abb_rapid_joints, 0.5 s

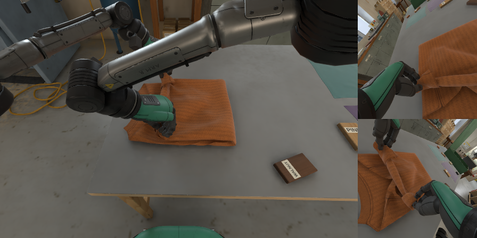R joints 118 -5 -110 95 -88 102 -25, 414 54 876, -1 -1 -100, 49 -87 1, 0, tips 18 44 123, 21 61 125, 3 47 125, -13 49 122, -28 51 109. L joints 92 26 -83 63 104 -60 -39, 641 53 875, 0 0 -100, -36 93 0, 2, tips 14 -39 125, 21 -57 125, 4 -55 127, -13 -50 122, -28 -51 110. Torso joints 197. Base. Head 0 42. Camera 161 0 1236, 61 0 -79, 0 -100 0
T_ROB_R: MoveAbsJ [118.0,-5.1,-110.4,94.8,-88.4,102.0,-24.5], vmax, fine, tool0;
T_ROB_R: g_MoveTo 0.0;
T_ROB_R: Set_thumb [17.7,44.0,123.0];
T_ROB_R: Set_index [20.7,61.1,125.2];
T_ROB_R: Set_middle [3.1,47.2,125.2];
T_ROB_R: Set_ring [-12.7,48.7,121.9];
T_ROB_R: Set_little [-28.0,50.7,109.2];
T_ROB_L: MoveAbsJ [92.4,26.3,-82.7,62.8,103.8,-59.6,-38.7], vmax, fine, tool0;
T_ROB_L: g_MoveTo 2.2;
T_ROB_L: Set_thumb [14.4,-38.9,125.1];
T_ROB_L: Set_index [21.1,-57.1,125.3];
T_ROB_L: Set_middle [4.4,-55.1,126.6];
T_ROB_L: Set_ring [-13.0,-50.5,122.0];
T_ROB_L: Set_little [-28.1,-51.5,109.5];
Set_torso [196.8];
Set_base [0.0,0.0,0.0];
Set_head [0.0,41.9];

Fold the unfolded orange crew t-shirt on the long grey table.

T_ROB_R: MoveAbsJ [109.2,-6.5,-108.4,91.5,-96.4,105.3,-23.9], vmax, fine, tool0;
T_ROB_R: Set_thumb [17.1,58.7,116.3];
T_ROB_R: Set_index [20.9,52.0,121.6];
T_ROB_R: Set_middle [4.4,41.2,121.9];
T_ROB_R: Set_ring [-12.7,48.6,121.9];
T_ROB_L: MoveAbsJ [89.4,26.6,-82.4,60.7,104.8,-58.9,-44.0], vmax, fine, tool0;
T_ROB_L: g_MoveTo 0.0;
T_ROB_L: Set_thumb [17.4,-62.5,115.7];
T_ROB_L: Set_index [20.7,-46.3,121.6];
T_ROB_L: Set_middle [4.7,-46.6,122.6];
T_ROB_L: Set_ring [-12.6,-49.6,121.1];
T_ROB_L: Set_little [-28.0,-51.4,109.5];
Set_torso [198.2];
Set_base [0.0,0.1,0.0];
